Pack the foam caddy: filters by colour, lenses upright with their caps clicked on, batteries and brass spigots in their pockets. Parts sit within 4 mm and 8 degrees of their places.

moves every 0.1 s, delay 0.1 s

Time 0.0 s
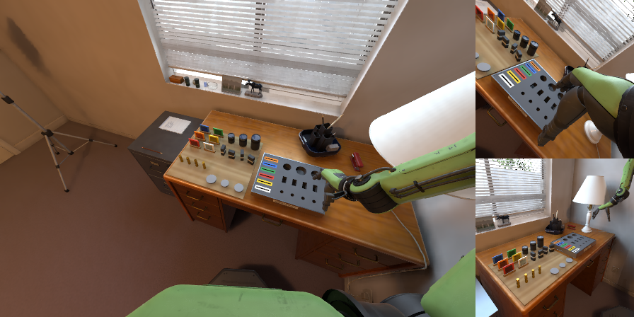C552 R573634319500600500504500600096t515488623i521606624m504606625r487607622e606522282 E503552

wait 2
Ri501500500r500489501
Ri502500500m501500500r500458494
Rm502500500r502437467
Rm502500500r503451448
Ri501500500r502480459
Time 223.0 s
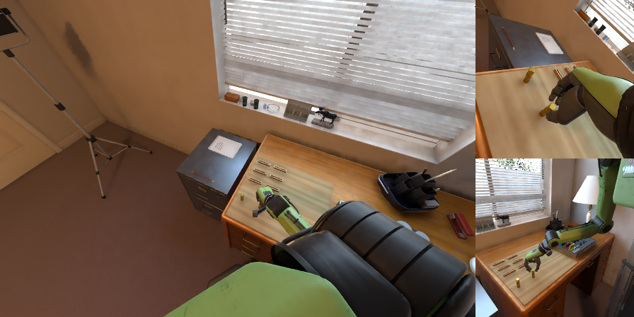C552 R528694332500600500484500599018t515531625i524563626m506564625r490540566e572628248 E472552

Rt500505500i500494500m500495500
Rt500506500i500494500m500495500
R500500500t500502500i500494500m500495500
Rt500505498i499498499m500499499
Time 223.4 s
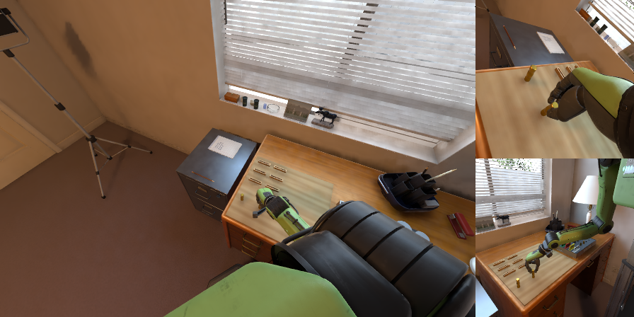C552 R528695332500600500483500599009t515534626i525558626m506559626r490540566e572628248 E472552

Rt501511496i499496498m500497498r500500499
Rt501516494i498495497m500495497r500500497
Rt502516495i498492497m500493497
R500499500t501514495r500500497
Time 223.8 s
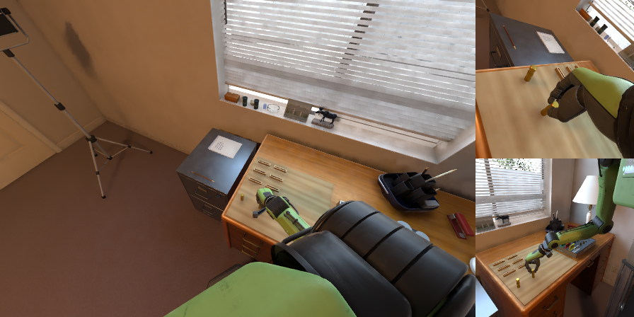C552 R528695332500600500483500599007t515536624i524558626m506559625r490540564e572628248 E472552

R500493501r500500497
R500485503501501500500
R502475511502502500500r500501497
R505466519504503499500
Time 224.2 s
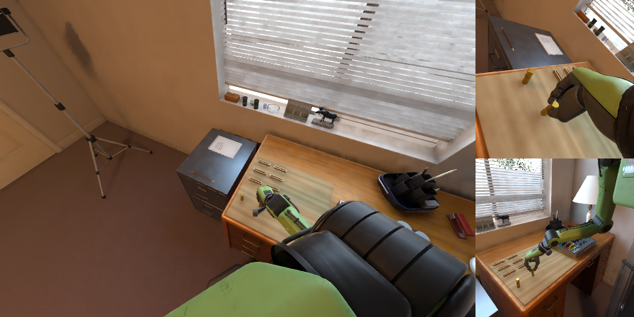C552 R529689335500600502485499599007t515536624i524558626m506559625r490540560e574627250 E472552

R506462526504505499500r500501497
R506464528504506499500
R505473526503506500500
R505482521502506500500t502514495r500501499
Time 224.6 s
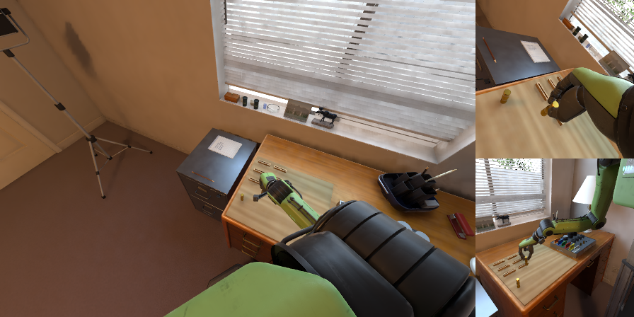C552 R531675346501600507493493599007t515536624i524558626m506559625r490541557e578625259 E472552

R503491512
hold
hold
R501500500500500500500
hold
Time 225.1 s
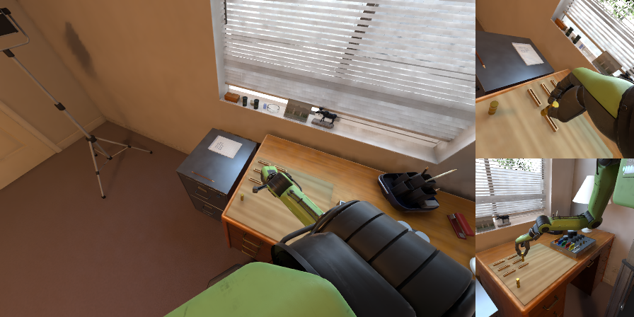C552 R532673349502600508496492600007t515536624i524558626m506559625r490542556e578625262 E472552

B500500496
B500500488
B500500478
B500500468
R501499499 B500500460
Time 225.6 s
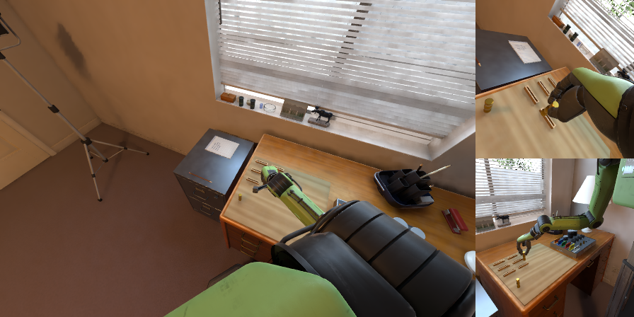C552 R532673349502600508496492600007t515536624i524558626m506559625r490542556e579625261 E472552

B500500452
B500500446
Rt502513496m499492496r500501499 B500500439
R501500500 B500500433
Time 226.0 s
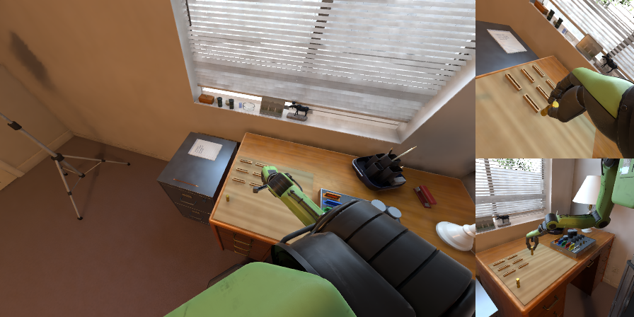C552 R532673349502600508496492600007t515536624i524558626m506559625r490542556e579625260 E472552

B500500428
B500500424
B500500421
B500500419
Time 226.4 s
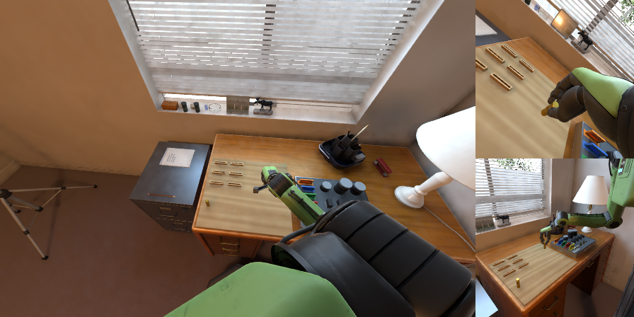C552 R532673349502600508496492600007t515536624i524558625m505558625r490543555e580624259 E472552

R500499500500500500500 B500500418
B500500417
B500500419
B500500421
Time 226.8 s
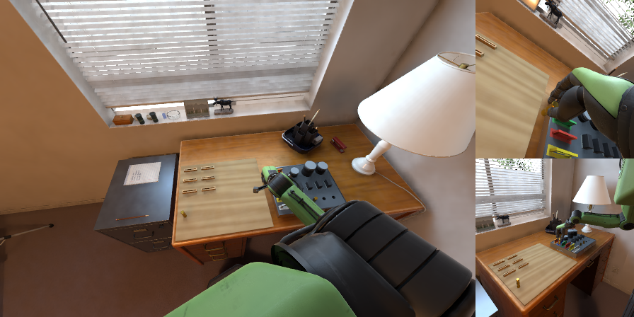C552 R532673349502600508496492600007t515536624i524558625m505558625r490543555e580624259 E472552

B500500424
Rm500494497 B500500427
B500500432
B500500438
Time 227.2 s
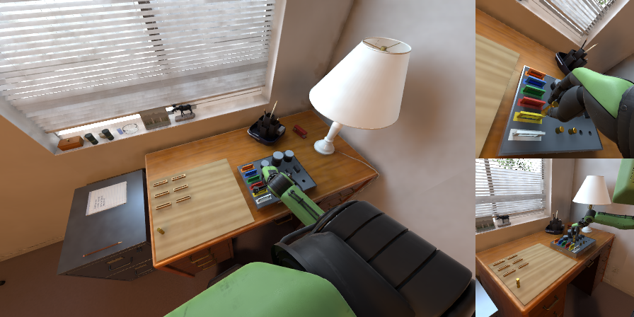C552 R532673349502600508496492600007t515536624i524558625m505558625r490543555e580624260 E472552

R499499500 B500500445
B500500452
B500500460
B500500468
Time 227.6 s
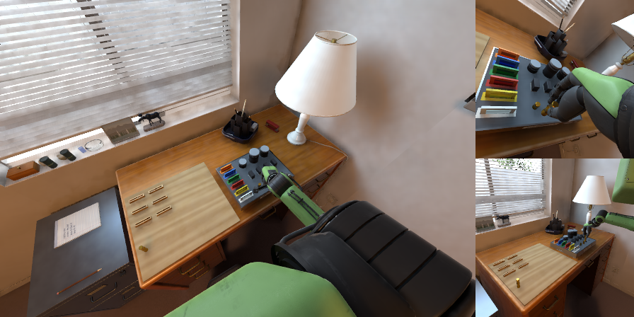C552 R532673349502600508496492600007t515536624i524558625m505558625r490543555e579624261 E472552

B500500477
R499500500 B500500487
B500500495
hold
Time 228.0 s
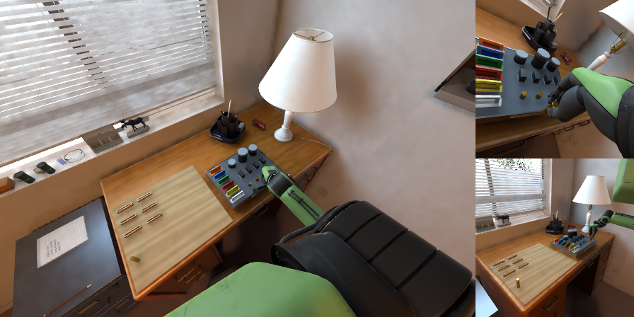C552 R532673349502600508496492600007t515536624i524558625m505558625r490543555e578625262 E472552

R499499500
hold
hold
R500499501
R501497510501501500500
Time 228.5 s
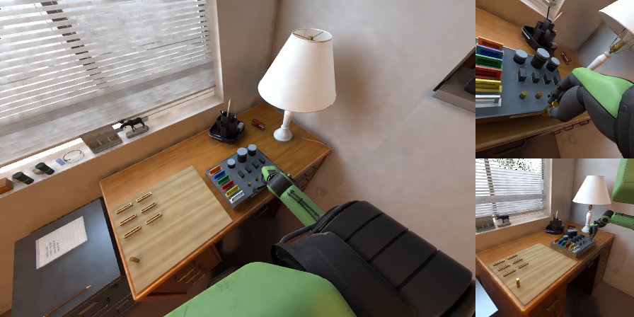C552 R532673349502600508496492600007t515536624i524558625m505558625r490543555e578625262 E472552

R503497521502503499500
R505504532501505500500
R506513538500507500500
R506519539499507500500
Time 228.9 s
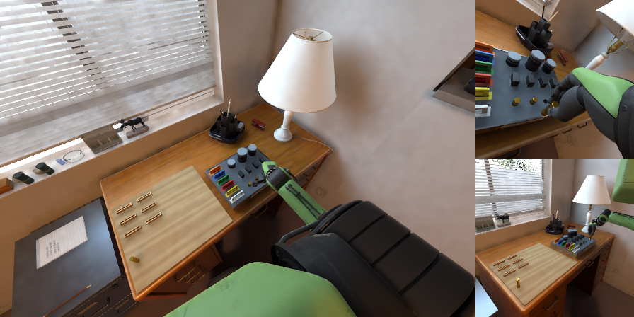C552 R533673357502600509500491600007t515536624i524558625m505558625r490543555e575625268 E472552

R507521537498507500500
R506518529499505501500
R504514518499503501500
R503509509
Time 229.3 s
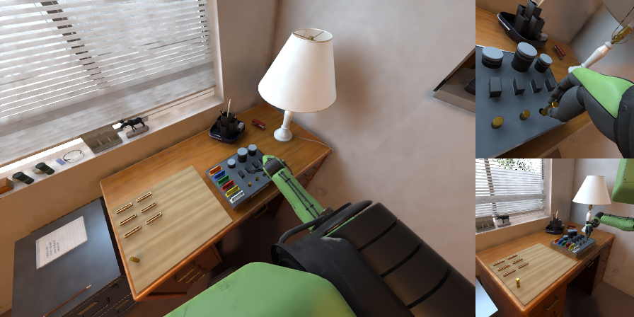C552 R535682372502600507510493599007t515536624i524558625m505558625r490543555e566627278 E472552

R502505504500501500500
hold
Rt501514496m501495498
hold
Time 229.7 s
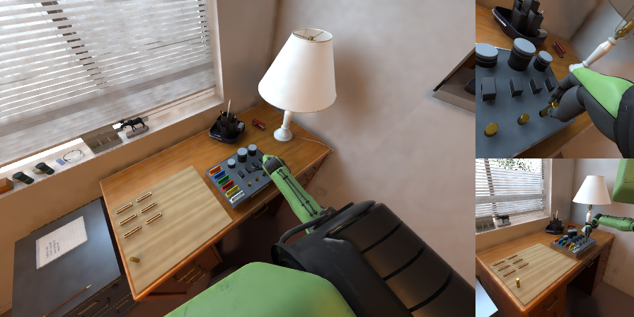C552 R536685375502600506511494599007t515536624i524558625m505558625r490543555e563627281 E472552

hold
hold
hold
R500500500500501500500
R500501500499502500500
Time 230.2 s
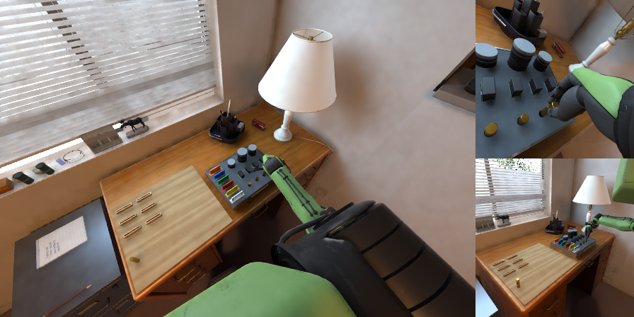C552 R536685375502600506512494599007t515536625i524558626m507559625r490543555e563627281 E472552

R500502500498502500500
R499504500
R499505500
R500505500
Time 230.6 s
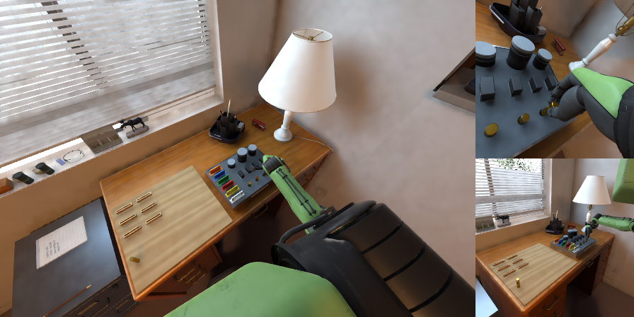C552 R536686375502600504514496599007t515536625i524558626m507559625r490543555e562627282 E472552

R500505500500499500500
R499505500
R499505500
R500505499
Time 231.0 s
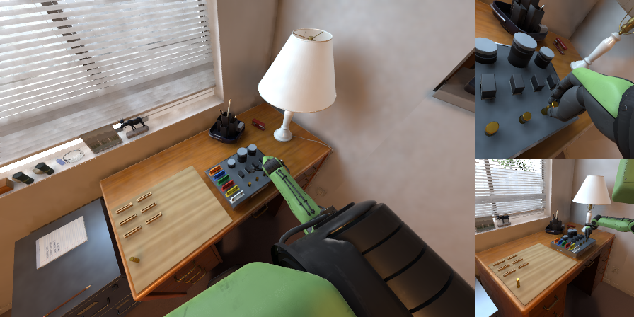C552 R536689375502600503513496599007t515536625i524558626m507559625r490543555e561628282 E472552

R500505499500499500500
R500505500
R500505500
R500505500
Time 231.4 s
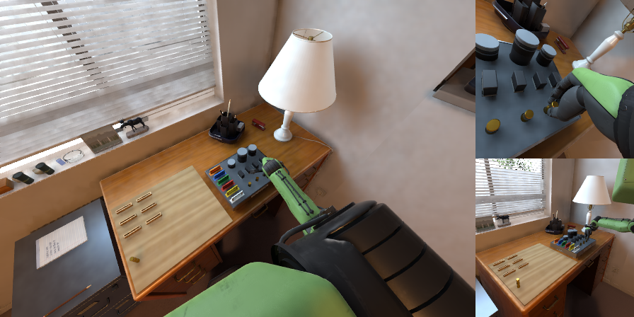C552 R536691375501600503512497599007t515536625i524558626m507559625r490543555e561628282 E472552

R500505500500499500500
R500505500
R500505499
R500505500
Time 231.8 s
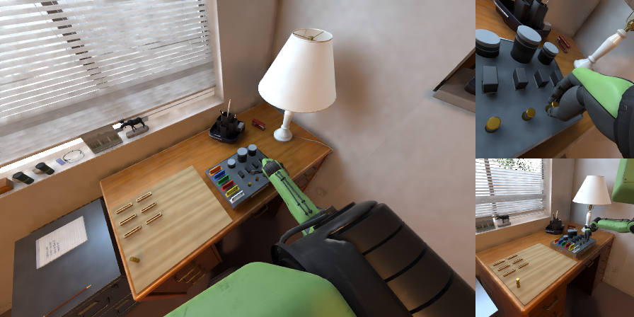C552 R536693375501600503511497599007t515536625i524558626m507559625r490543555e560628282 E472552

R500504500
hold
hold
Rt502510497i499494498m499495498
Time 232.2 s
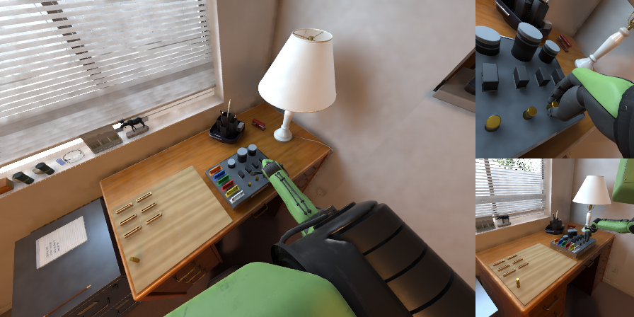C552 R536695375501600503511497599007t515536625i524558626m507559625r490543555e560628282 E472552

Rt501503499i500498499m500498499
R500499500t500499500i500501500m500501500
R500497499t500498500i500502500m501502500
R500491500501500500500t500497500i499503500m500503500
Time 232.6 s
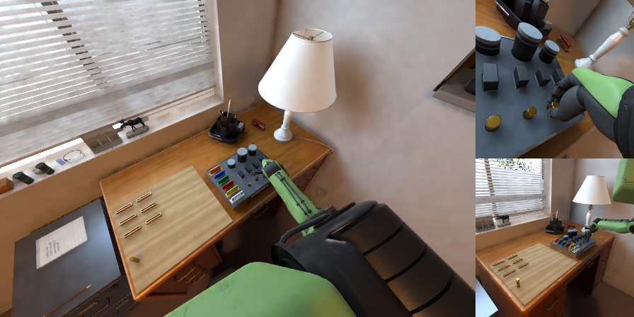C552 R536694375501600503511497599011t515534625i524560626m507561625r490543555e560628282 E472552

R499484498501499499500t500496500i499504500m500504500
R496477487502497499500t500494500i500506500m500506500r500498504
R494474474502495499500t500497500i500503500m500503500r500497506
R491479462501494499500t500494500i500505500m500505500r500498508
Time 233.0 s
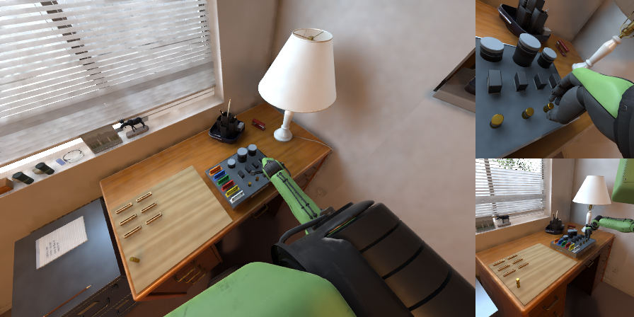C552 R535685369502600506507494600022t515529625i524565626m507566625r490541559e566628276 E472552

R489486454500492500500m500503500
R488493451499492500500m500502500r500500504
R488498452497492501500
R489504460497494501500
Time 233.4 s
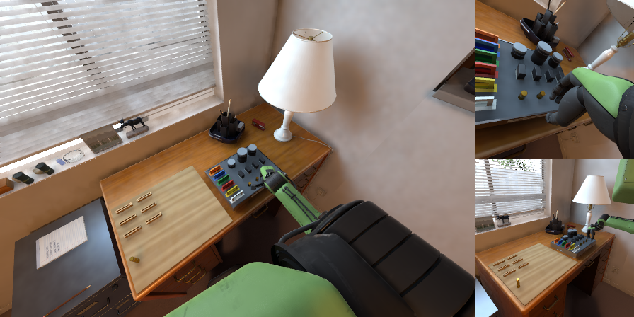C552 R531681350502600505495495600029t515525625i524568626m507569625r490540565e573627262 E472552

R491509471497496501500r500500501
R494507484
R497503495
hold
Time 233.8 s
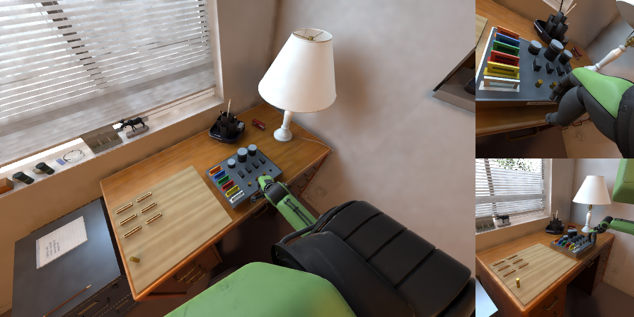C552 R529683342500600502491498600029t515524625i524569626m507569625r490540566e574628256 E472552

hold
hold
R500500499500500500500 B500500504
B500500511
B500500519
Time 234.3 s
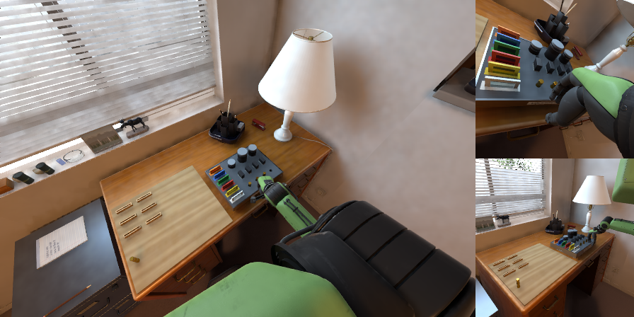C552 R529683342500600502491498600029t515524625i524569626m507569625r490540566e573628256 E472552

B500500527
R499500501 B500500536
B500500543
R499500500 B500500549
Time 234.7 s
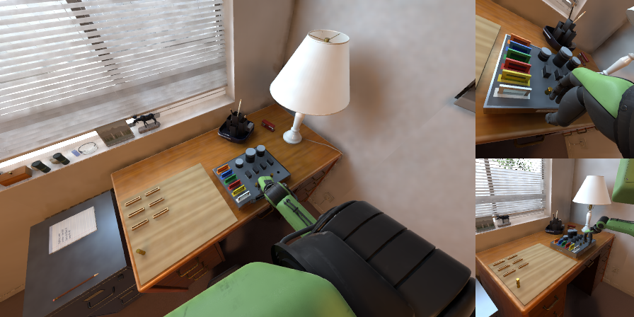C552 R528683342500600502491498600029t515524625i524569626m507569625r490540566e572628257 E472552

B500500555
R499500500 B500500562
B500500567
B500500571
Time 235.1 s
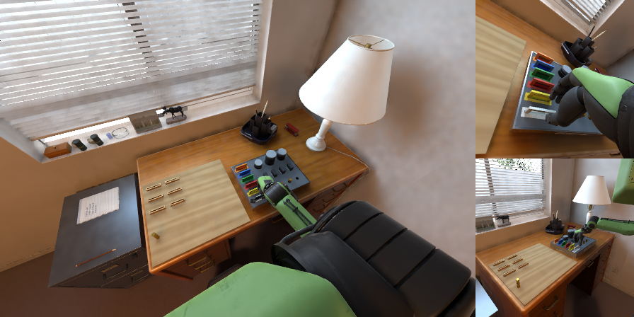C552 R528683342500600502491498600029t515524625i524569626m507569625r490540566e572628257 E472552

R499499500 B500500575
B500500578
B500500581
B500500583
